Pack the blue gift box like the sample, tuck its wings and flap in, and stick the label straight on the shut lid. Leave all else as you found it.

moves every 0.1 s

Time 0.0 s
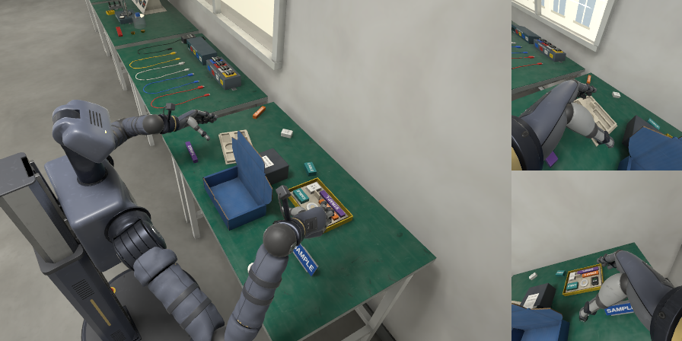C544 R532681401491559580599499512096t515488623i521606624m504606625r487607622l472604602e480718322 L454696515586550493485511402096t515512623i521394624m504394625r487393622l472396602e357717539

hold
R500499500 L500499500
R500496500e500496500 L500496500e500496500
R500492500e500492500 L500492500e500492500
R500488500e500489500 L499489500e499489500
R499485500e500486500 L499486500e499486500
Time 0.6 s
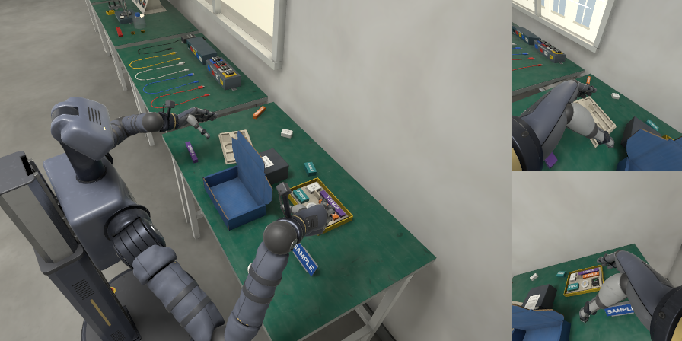C544 R532678401491559580599499512096t515488623i521606624m504606625r487607622l472604602e481715322 L454693514586550493485511402096t515512623i521394624m504394625r487393622l472396602e358714539

R499482500e500482500 L500482500e500482500
R500479500e500479500 L500478500e501479500
R500476500e501476499 L500476500e502477500
R500474500e501474499 L500474500e503477501
R500477500e501477499 L500477500e501478500
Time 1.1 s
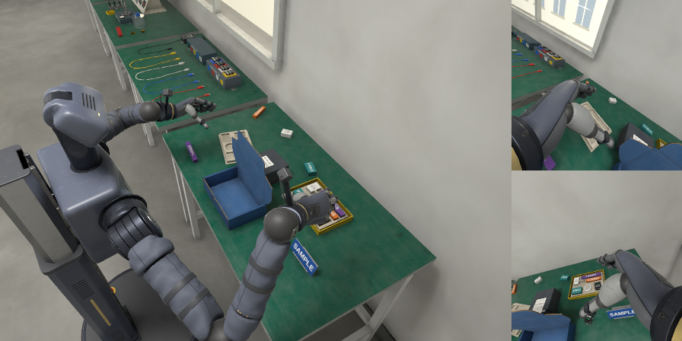C544 R532666401491559580599499512096t515488623i521606624m504606625r487607622l472604602e481703321 L454681515586550493485511402096t515512623i521394624m504394625r487393622l472396602e358703539

R500479500e500479500 L500478500e500479500
R500479500e500480500 L500479500e500479500
R500479500e500479500 L500479500e500479500
R500479500e500479500 L500479500e500479500
R500478500e500479500 L500478500e500479500
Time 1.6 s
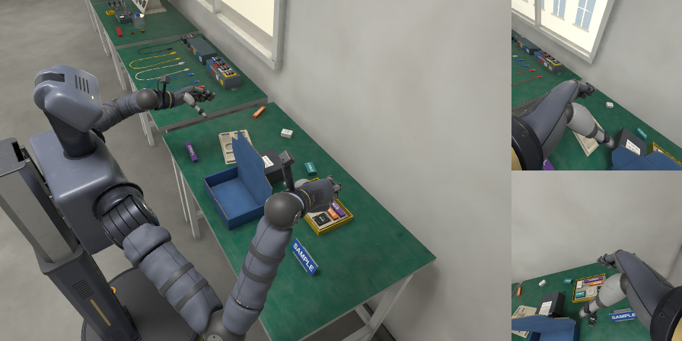C544 R532654401491559580599499512096t515488623i521606624m504606625r487607622l472604602e481691321 L454670515586550493485511402096t515512623i521394624m504394625r487393622l472396602e359691539

R500479500e500480500 L500479500e499479500
R500479500e500479500 L499479500e499479500
R499480500e500480500 L499480500e499480500
R499480500e500481500 L500480500e500480500
R500481500e500481500 L500481500e500480500
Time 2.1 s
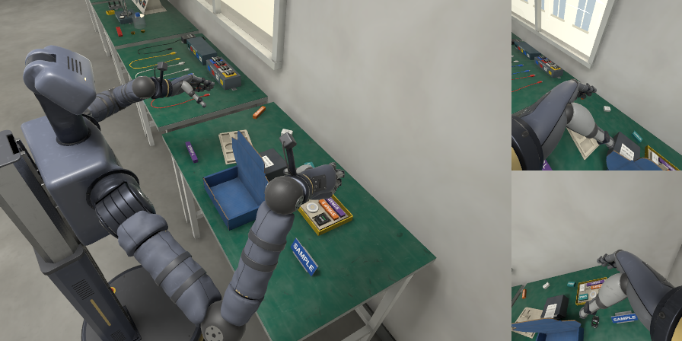C544 R532643401491559580599499512096t515488623i521606624m504606625r487607622l472604602e481680321 L454658515586550493485511402096t515512623i521394624m504394625r487393622l472396602e359680539

R500480500e500480500 L500480500e500481500
R500480500e500480500 L500480500e500480500
R500480500e500480500 L500480500e500480500
R500481500e500481500 L500480500e500480500
R500481500e500481500 L500481500e500481500
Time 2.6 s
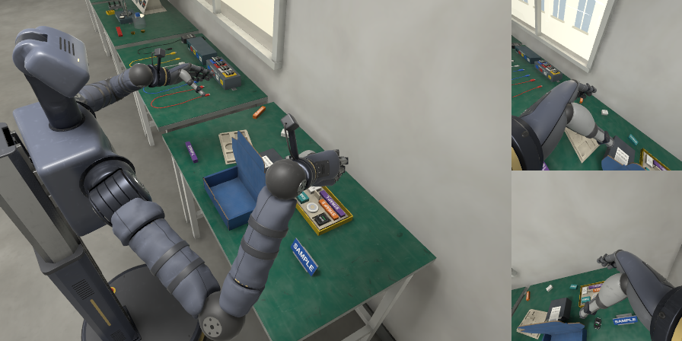C544 R532633401491559580599499512096t515488623i521606624m504606625r487607622l472604602e481670321 L454648515586550493485511402096t515512623i521394624m504394625r487393622l472396602e359669539

R500480500e500481500 L500481500e500481500
R500480500e500480500 L500481500e500481500
R500481500e500481500 L499480500e500481500
R499481500e500482500 L499481500e500481500
R499481500e500482500 L500482500e500482500
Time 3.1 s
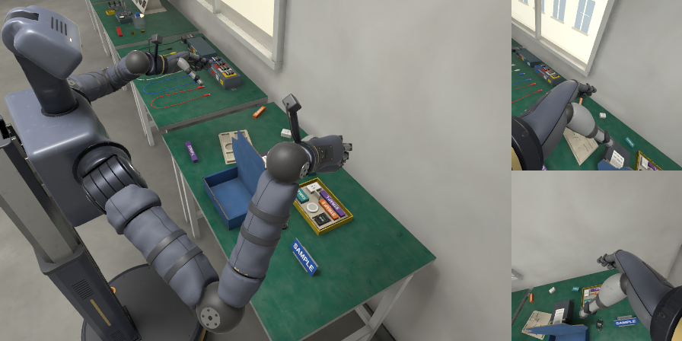C544 R532622401491559580599499512096t515488623i521606624m504606625r487607622l472604602e481659321 L454637515586550493485511402096t515512623i521394624m504394625r487393622l472396602e359659539

R500482500e500482500 L500482500e500482500
R500482500e499482500 L500482500e500482500
R500481500e500481500 L500481500e500481500
R500482500e499482501 L500482500e499481500
R500481500e500481500 L500481500e499480500
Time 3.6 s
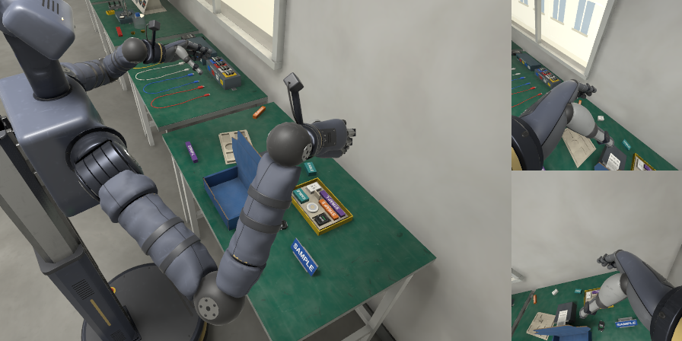C544 R532613401491559580599499512096t515488623i521606624m504606625r487607622l472604602e481649321 L454629515586550493485511402096t515512623i521394624m504394625r487393622l472396602e359649539

R500481500e500481500 L500481500e499481500
R500480500e500481500 L500480500e500481500
R500480500e500481500 L500480500e500480500
R500480500e500480500 L500479500e500480500
R499480500e500480500 L499479500e500480500
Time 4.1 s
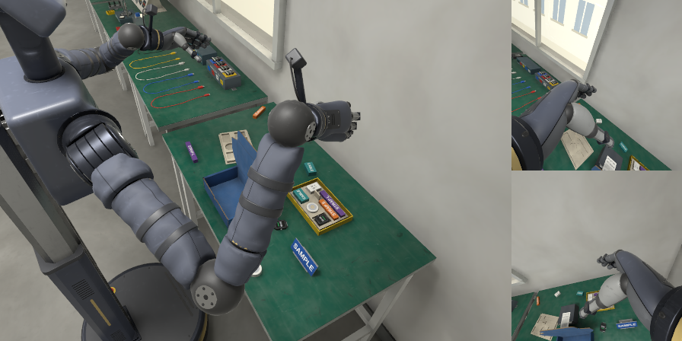C544 R532602401491559580599499512096t515488623i521606624m504606625r487607622l472604602e481639322 L454617515586550493485511402096t515512623i521394624m504394625r487393622l472396602e359639539

R499481500e499481500 L499481500e499481500
R500484500e499484501 L500485500e497482499
R500488500e498488502 L500489500e496485499
R500492500e499492501 L500492500e498490499
R500496500 L500496500
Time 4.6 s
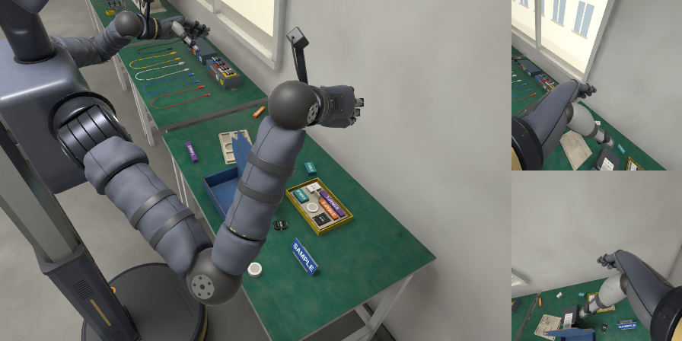C544 R532594401491559580599499512096t515488623i521606624m504606625r487607622l472604602e480631322 L454610515586550493485511402096t515512623i521394624m504394625r487393622l472396602e357630539

R500498500
hold
hold
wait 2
Lr500503501
Li501500500m501500500r500525500l501510505
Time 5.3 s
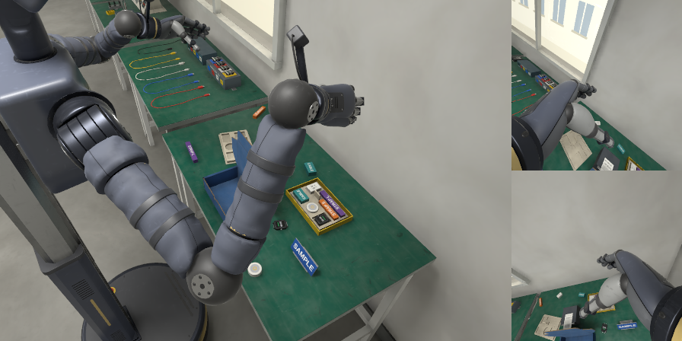C544 R532594401491559580599499512096t515488623i521606624m504606625r487607622l472604602e480631322 L454609515586550493485511402096t515512623i521394624m504394625r487394622l472396602e358630539

Li502500500m502500500r501555484l504540505
Li502500500r502559458l507562483
Lr502538446l506552457
Lr502512462l503524456
Ll500502473
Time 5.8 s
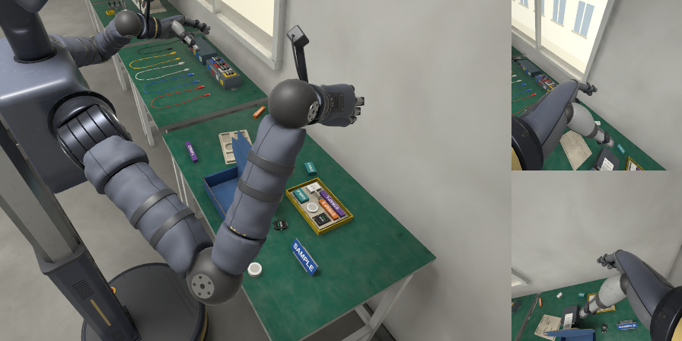C544 R532594401491559580599499512096t515488623i521606624m504606625r487607622l472604602e480631322 L454609515586550493485511402096t515512623i523394624m506394625r490460570l479462570e358630539

Ll500500493
Lr500500499l501500498
Rr500498500 Ll501500498
Ri501500500m501500500r500475500l501490505 Ll500500498
Ri502500500m502500500r501445484l504460505 Ll500500499
Ri502500500r502441459l507438483
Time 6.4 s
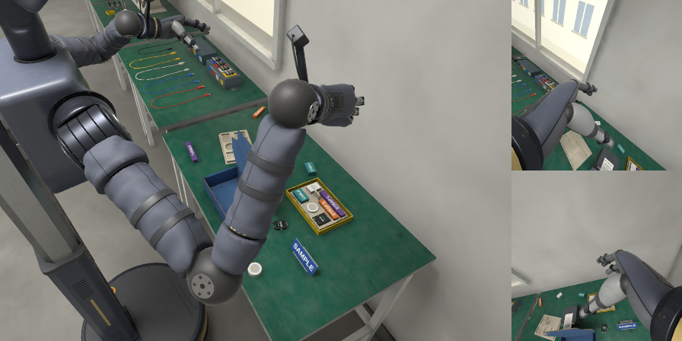C544 R532594401491559580599499512096t515488623i522605624m505606625r488578620l473590609e480631322 L454609515586550493485511402096t515512623i523394624m506394625r490460567l479462560e358630539

Rr502462446l506448457 Ll500499500
Rr501487462l503476456
Rr501499484l500498473
Rl500501491
Rr500500499l500501497
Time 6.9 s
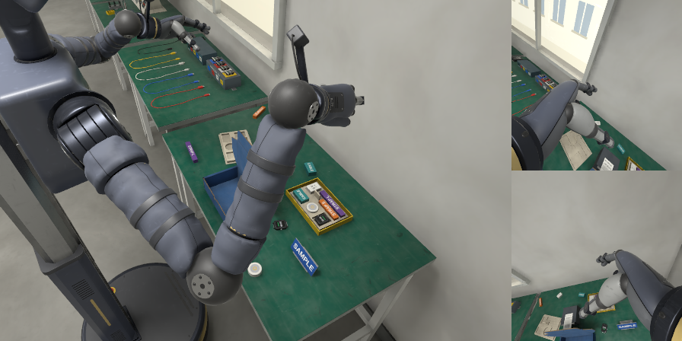C544 R532594401491559580599499512096t515488623i523606624m506606625r490540567l478539562e480631322 L454609515586550493485511402096t515512623i523394624m506394625r490460567l479461560e358630539

R499500502501500501500r500500499l501500499
R499500506504500503500
R498500511507499506500e499503501
R497500516511498509500e499503501
R495500520514498512500e499506502
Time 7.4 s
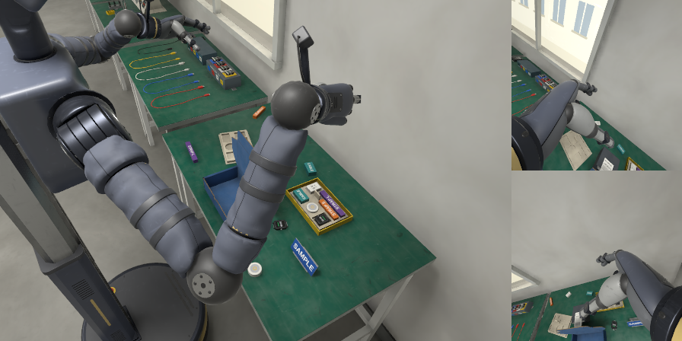C544 R531594405485550585599506514096t515488623i523606624m506606625r490540566l479539560e480632322 L454609515586550493485511402096t515512623i523394624m506394625r490460567l479461560e357630539

R494500524518498516500e498508503
R494498527521498521500e498508503
R494497528524498526500e498510504
R494497528526498530500e497512505
R496497526528498535500e496513505
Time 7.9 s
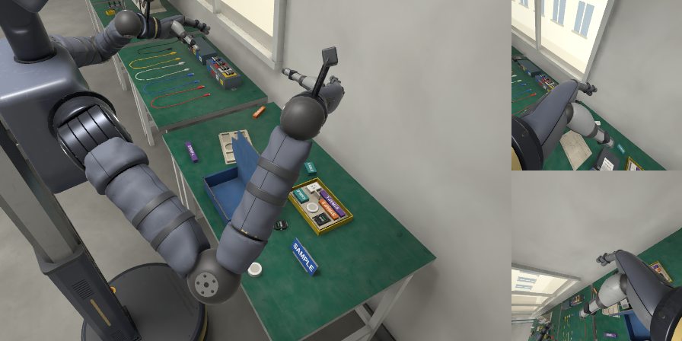C544 R527591420470503595588539526096t515488623i523606624m506606625r490540566l479539560e479636324 L454609515586550493485511402096t515512623i523394624m506394625r490460567l479461560e358630539

R498496524530497540500e495513505
R502498522531497545500e495514506
R507502519531497549500e494514506
R513507515531497553500e494515507
R518514512531496557500e493515507
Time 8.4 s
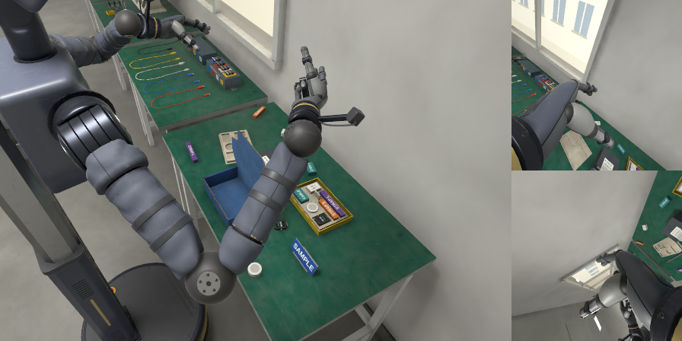C544 R531588430496434575535570562096t515488623i523606624m506606625r490540566l479539560e477644328 L454609515586550493485511402096t515512623i523394624m506394625r490460567l479461560e358630539

R522523510531496560500e493515507
R524533508531497562500e492514506
R525544507530498563500
R523555507530498563500
R520562505531500562500
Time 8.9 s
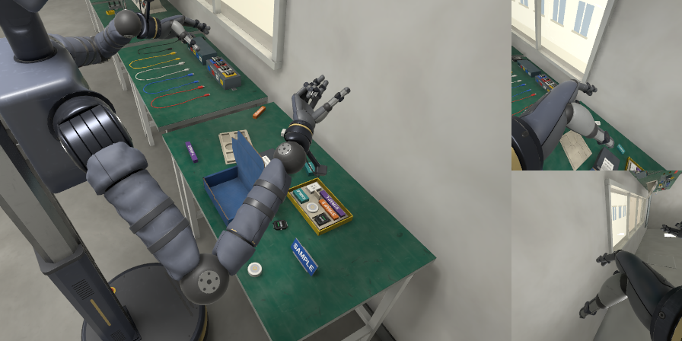C544 R546609434574444537470522593096t515488623i523606624m506606625r490540566l479539560e473651331 L454609515586550493485511402096t515512623i523394624m506394625r490460567l479461560e358630539

R520563499532505560500
R520563493531509557500e491513508
R515564490530512554500e492511507
R507565491529514551500e491512509
R500560493528515547500e490514511
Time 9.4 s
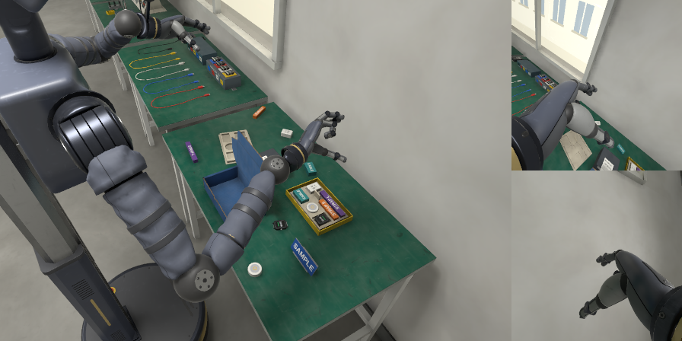C544 R555647430595527512504447585096t515488623i523606624m506606625r490540566l479539560e467659336 L454609515586550493485511402096t515512623i523394624m506394625r490460567l479461560e358630539

R495551494526516542500e490514513
R490545496523516537500e490514513
R486541498520514533500e490512512
R483536500516512530500e491510511
R483531501513511526500e493508510
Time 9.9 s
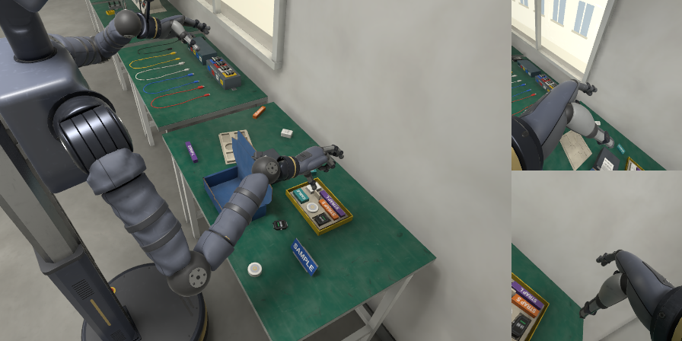C544 R548673428561578513564442551096t515488623i523606624m506606625r490540566l479539560e461666343 L454609515586550493485511402096t515512623i523394624m506394625r490460567l479461560e358630539

R483525502511509522500e494507509
R485520502508507517500e495506507
R489514502505505512500e497504505
R493508501503503507500e499502504
R497503501501502503500
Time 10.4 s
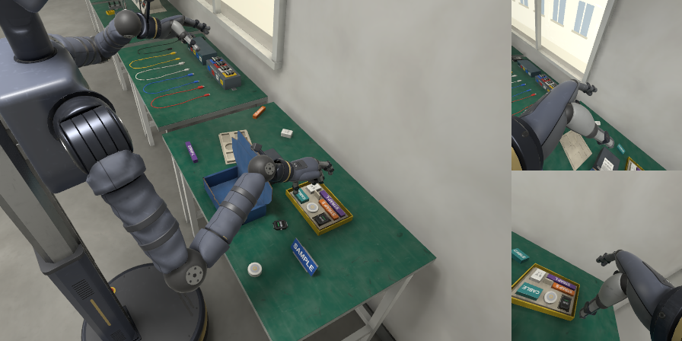C544 R541683430538590518584457535096t515488623i523606624m506606625r490540566l479539560e459669346 L454609515586550493485511402096t515512623i523394624m506394625r490460567l479461560e358630539

R500500500500501501500
hold
hold
hold
B500500502
B500500508
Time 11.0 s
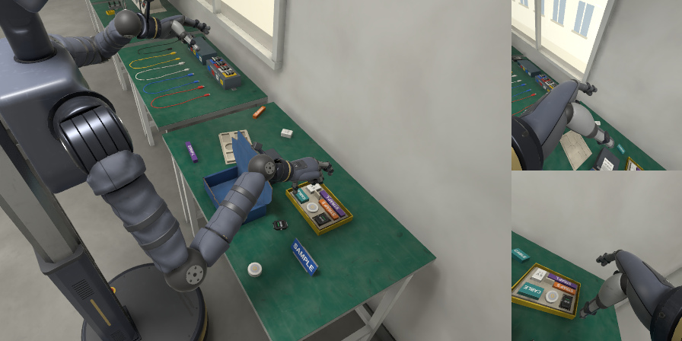C544 R540683430538591518584458534096t515488623i523606624m506606625r490540566l479539560e459669346 L454609515586550493485511402096t515512623i523394624m506394625r490460567l479461560e357630539

B500500516
R499500500 B500500524
R499500501 L498500501 B500500531
B500500538
R499500501 B500500545
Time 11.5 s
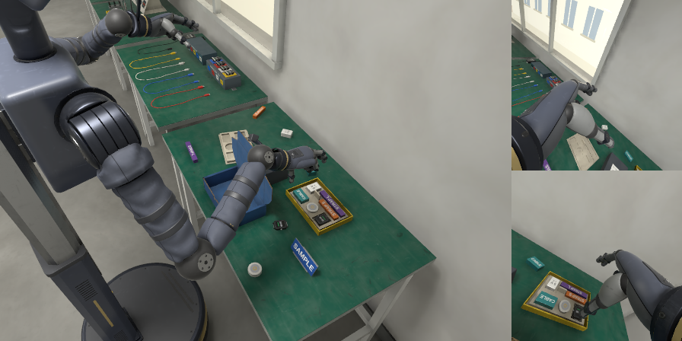C544 R538684445536591522581458542096t515488623i523606624m506606625r490540566l479539560e464669355 L443609522586550501495511401096t515512623i523394624m506394625r490460567l479461560e345630536

R499500501 B500500551
R499500501500499500500 B500500557
B500500562
L499500500 B500500567
B500500572
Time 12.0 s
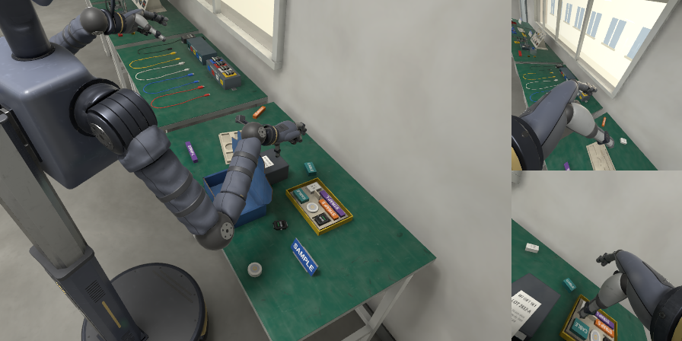C544 R527684476531591528571458557096t515488623i523606624m506606625r490540566l479539560e473669375 L420609533585550517514511402096t515512623i523394624m506394625r490460567l479461560e317630527

B500500576
R499499501 L499499500 B500500579
B500500581
L499500500 B500500583
B500500584
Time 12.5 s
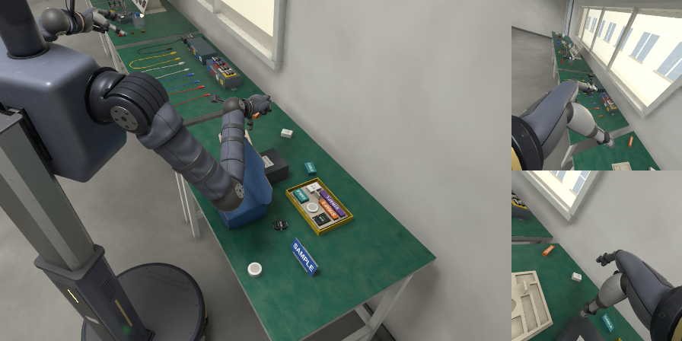C544 R497684521520591537549458577096t515488623i523606624m506606625r490540566l479539560e478669405 L378609540575550543544511411096t515512623i523394624m506394625r490460567l479461560e285630504

B500500585
B500500585
B500500585
B500500583
B500500581
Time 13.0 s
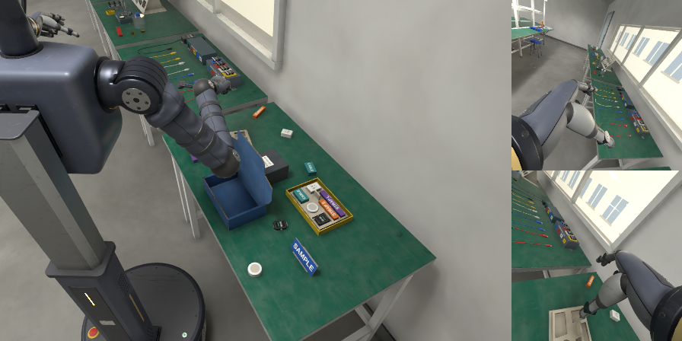C544 R460684550509591541525458587096t515488623i523606624m506606625r490540566l479539560e474669437 L340609536560550563568511427096t515512623i523394624m506394625r490460567l479461560e259630471

B500500578
B500500575
B500500571
R501500500 B500500566
B500500560
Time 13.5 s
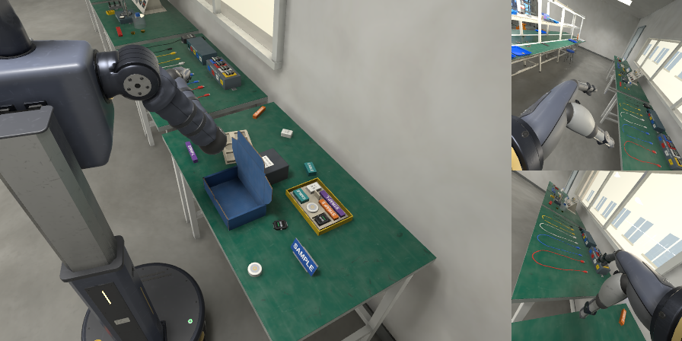C544 R413684569496591542498458591096t515488623i523606624m506606625r490540566l479539560e462669463 L303609519538550578586511451096t515512623i523394624m506394625r490460567l479461560e245630437

L501499500 B500500555
B500500549
R501500499 B500500543
B500500535
R502500500 L501500501 B500500528
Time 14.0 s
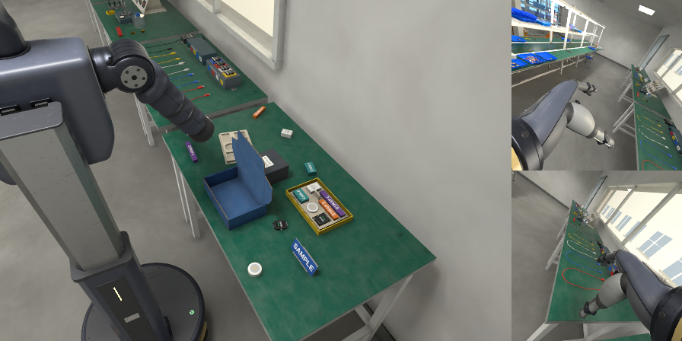C544 R384684573489591540482458589096t515488623i523606624m506606625r490540566l479539560e451669477 L284609505524550583594511467096t515512623i523394624m506394625r490460567l479461560e242630414

B500500521
B500500514
R501500500 L501500501 B500500507
R501500500500501500500 L501500500 B507500501
B520500499
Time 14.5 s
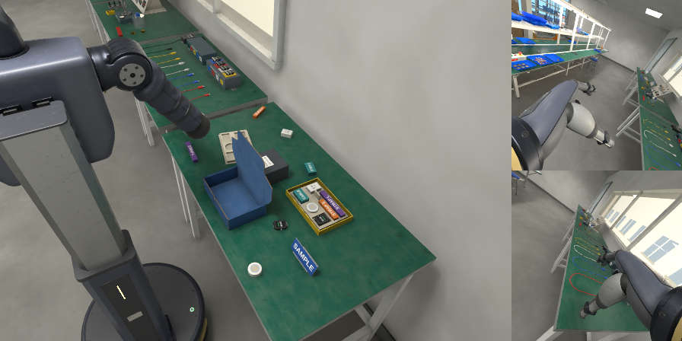C544 R377683573487591540478458588096t515488623i523606624m506606625r490540566l479539560e447669481 L280609501520550584595511471096t515512623i523394624m506394625r490460567l479461560e242630410

B536500499
B548500500
B555500500
B554500499
B546500499
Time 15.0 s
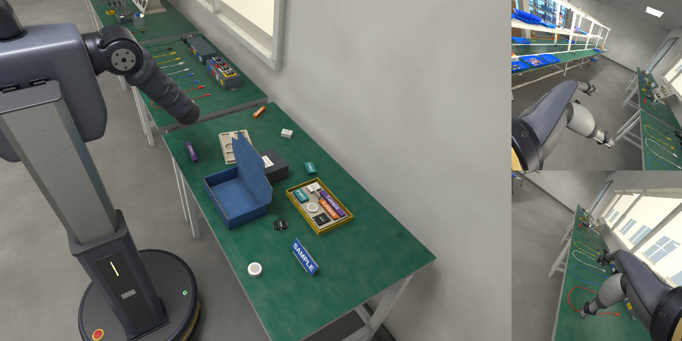C544 R365684596488591540479459589096t515488623i523606624m506606625r490540566l479539560e435669502 L267610524520551584595511471096t515512623i523394624m506394625r490460567l479461560e230630431

B533500500
B517500500
B504500496
B499500488
B499500477
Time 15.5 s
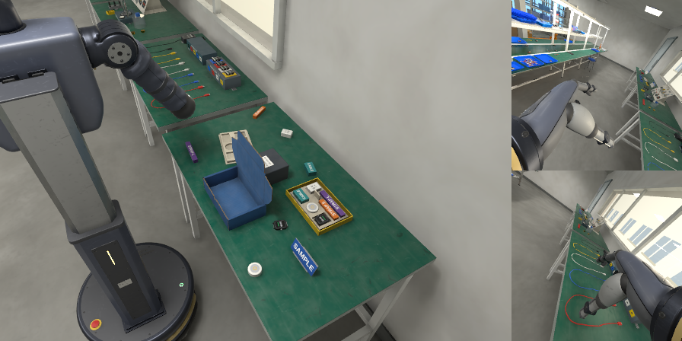C544 R363683603488591540480458589096t515488623i523606624m506606625r490540566l479539560e432669509 L265609532521550584595511469096t515512623i523394624m506394625r490460567l479461560e226630441

R501500500 L501500502 B500500465
R501502503 B500500454
L501501503 B500500445
R502500500 B500500438
L502499498 B500500431
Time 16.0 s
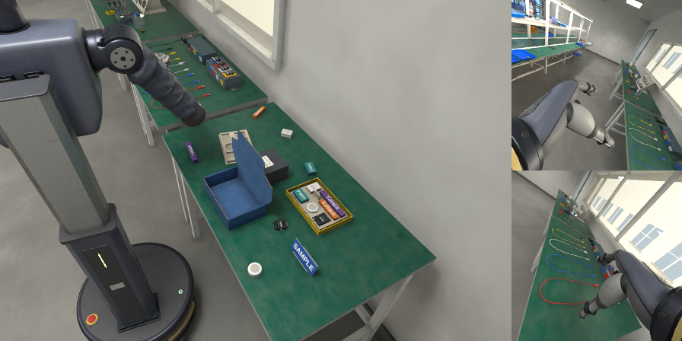C544 R393684600496591541496458591096t515488623i523606624m506606625r490540566l479539560e444669495 L283609547536550579588511453096t515512623i523394624m506394625r490460567l479461560e229630464

R501499498 B500500426
L501500501 B500500423
B500500421
R501500500 B500500420
B500500421
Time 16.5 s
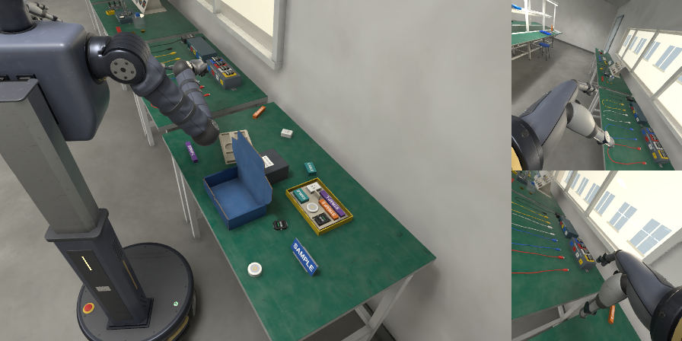C544 R433684586506591541519458589096t515488623i523606624m506606625r490540566l479539560e457669468 L314609563554550567573511432096t515512623i523394624m506394625r490460567l479461560e242630501

B500500424
B500500429
B500500435
R499500501 B500500442
B500500451
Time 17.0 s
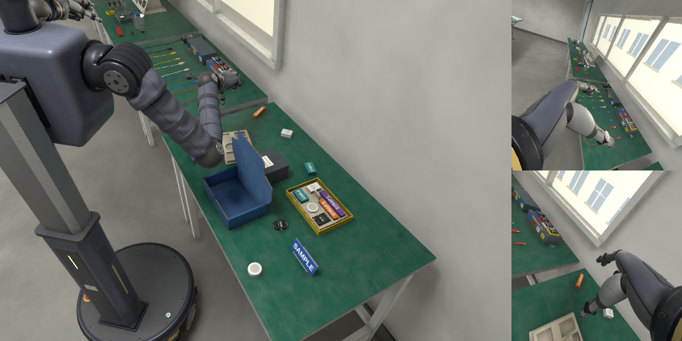C544 R473684558518591538544458580096t515488623i523606624m506606625r490540566l479539560e462669442 L352609570571550549551511415096t515512623i523394624m506394625r490460567l479461560e262630528

L498500499 B500500461
R498499500 B500500472
B500500483
R498500502 L498500500
hold
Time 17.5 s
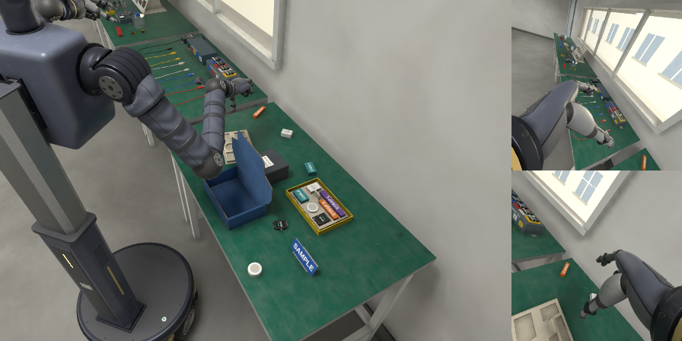C544 R483684547521591536551458575096t515488623i523606624m506606625r490540566l479539560e462669433 L364609570575550542543511410096t515512623i523394624m506394625r490460567l479461560e271630536

hold
hold
L500499500
hold
hold
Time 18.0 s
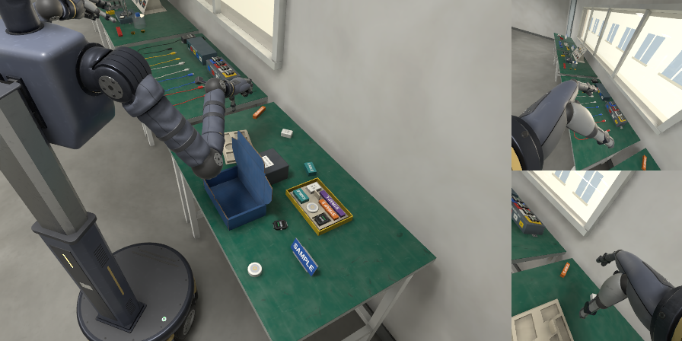C544 R483684548521591536551458575096t515488623i523606624m506606625r490540566l479539560e461669433 L364609570575550542543511410096t515512623i523394624m506394625r490460567l479461560e270630536

Rt500501500i500498501m500499500
R500504500t500509501i500488501m500491500
R500509500t500512501i500486501m500488500
R498522499498504501500t500514501i501488500m500488500
R497533499496509503500t500510501i501490500m500488500
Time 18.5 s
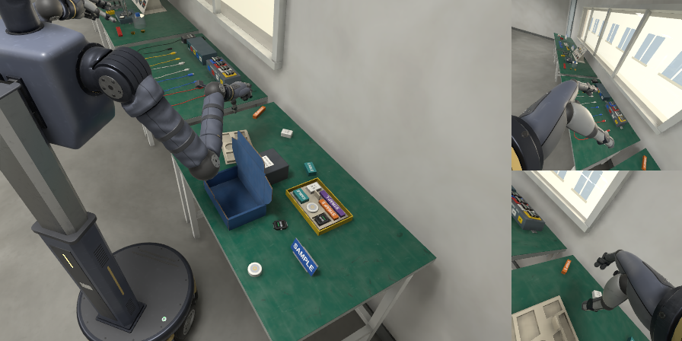C544 R483690548521592533554460574075t515501624i524590626m506593625r490540566l479539560e459671433 L364609570575550542543511410096t515512623i523394624m506394625r490460567l479461560e270630536

R494531499492518507500t500507500i500489500m500488500
R492522499489527510500t500506500i500489500m500488500
R491512499488532513500t500508500i500489500m500488500
R491510499488532515500t500510500i500488500m501488500e474501549
R491523498490529516500t500510500i500487500m501488500e491495538
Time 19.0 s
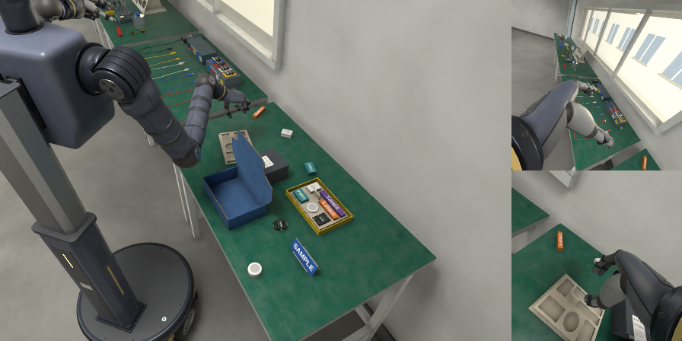C544 R478701546510599507590488542044t515514625i524572626m506574625r490540566l479539560e442677452 L363609570575550542543511410096t515512623i523394624m506394625r490460567l479461560e270630536

R493539497492525514500t500510500i500494500m500489500e503493525
R498546497495515508500t500510500i500495500m500495500e503496511
R501541499499506503500t500511500m500496500e499500502
R499528500t501510498i499492498m500494498r500500499l500500499
R499514500t500503500i500499500m500498500r500501500
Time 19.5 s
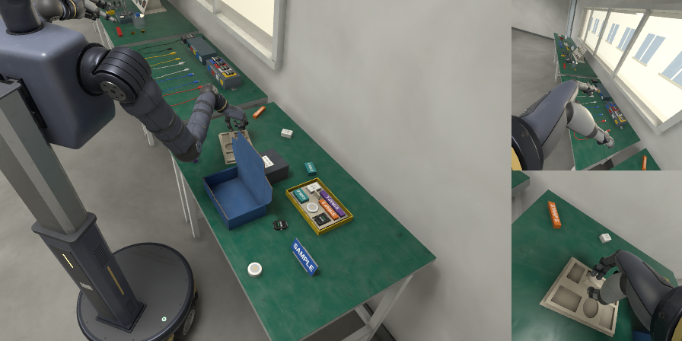C544 R476721545500600500597500525018t516529624i523562625m506563625r490540566l479539560e442675458 L364609570575550542543511410096t515512623i523394624m506394625r490460567l479461560e270630536

R500505500t500501500i500501500r500501500
Rm500502501r500500501
hold
hold
R500499500
Rr500500499
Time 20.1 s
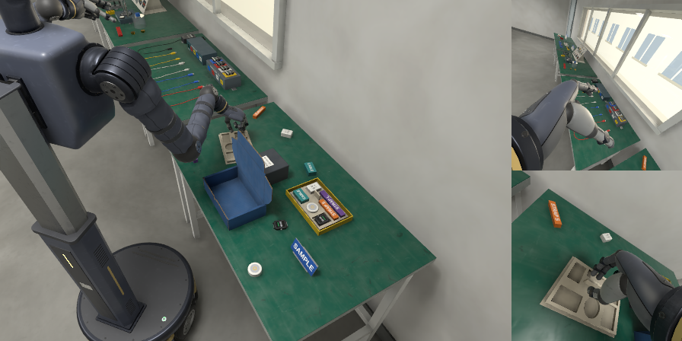C544 R476721545500600500597500525021t515529625i524565625m506564625r490540566l479539559e442675458 L364609570575550542543511410096t515512623i523394624m506394625r490460567l479461560e270630536

hold
hold
R500504500
R500508500
R500513500499500500500
R500516499e504498500
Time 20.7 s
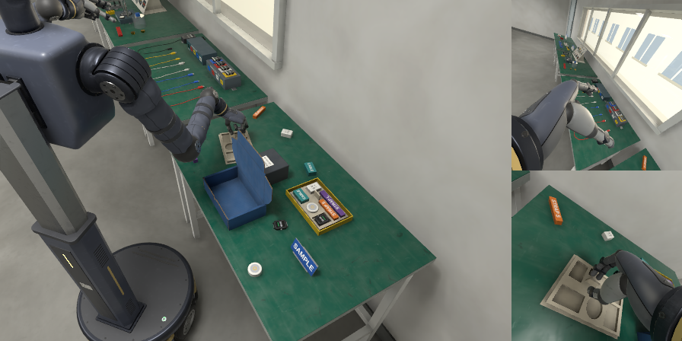C544 R476725545500600500597500525021t515529624i524565625m506564625r490540566l479539559e441675458 L364609570575550542543511410096t515512623i523394624m506394625r490460567l479461560e270630536

R500514500e505498499
R501510500
R500506500
hold
hold
Rt500505500i500496500m500495500
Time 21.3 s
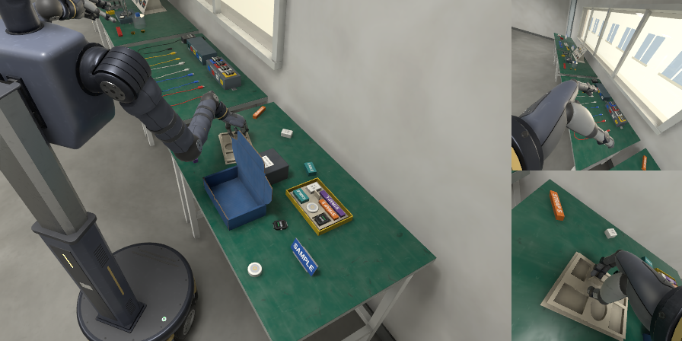C544 R477729545500600500597500525021t515529624i524565625m506565625r490540566l479539559e442675458 L364609570575550542543511410096t515512623i523394624m506394625r490460567l479461560e270630536

Ri500495500
Rt500505500i500495500m500494500
Rt499505500i500495500m500500499
Rt499505500i500495500
Rt500505500i500494500m500502500
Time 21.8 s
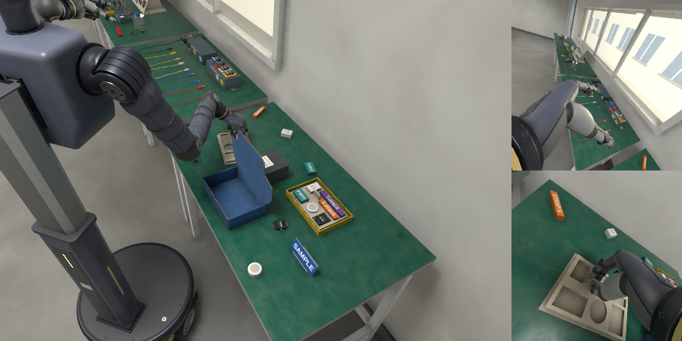C544 R477729545500600500597500525008t515536625i524558626m506561625r490540566l479539559e442675458 L364609570575550542543511410096t515512623i523394624m506394625r490460567l479461560e270630536

Rt500505500i500494500
Rt500505500i500499500
Rt501509497i499495498m500496499
Rt503525488i497486493m499488494r500500498l500500498
Rt506537477i495478489m499482490r500500497
